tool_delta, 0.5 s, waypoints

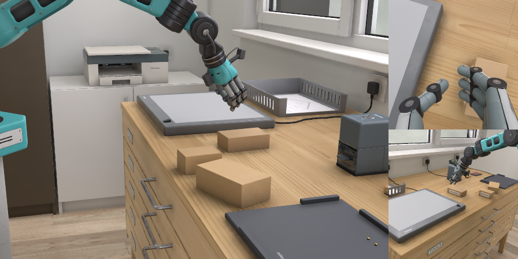R 107 296 1355, 39 89 24, 59 -5 -80, 12, tips 0 -14 121, 19 13 123, 0 13 123, -19 13 123. Camera 402, 0 27 96, 100 0 0

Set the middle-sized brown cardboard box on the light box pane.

R473562494489499527543t500476500i500524500m500523500r500524500
